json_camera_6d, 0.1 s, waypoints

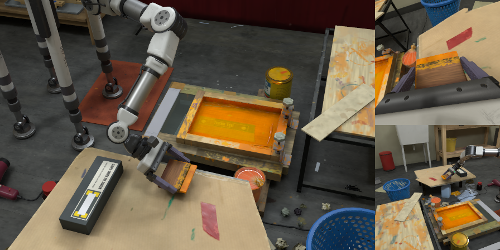R -25 150 1396, 80 57 17, -33 66 -68, 107. Base. Camera 1359, -5 -73 -68
{"arm": {"position": [-0.025, 0.150, 1.396], "rotation": [0.498, -0.491, -0.715, -0.327, 0.657, -0.679], "gripper": 0.107}, "base": [0.000, 0.000, 0.000]}

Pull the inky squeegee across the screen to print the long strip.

{"arm": {"position": [-0.005, 0.131, 1.413], "rotation": [0.573, -0.436, -0.694, -0.327, 0.654, -0.682], "gripper": 0.095}, "base": [0.000, 0.000, 0.000]}
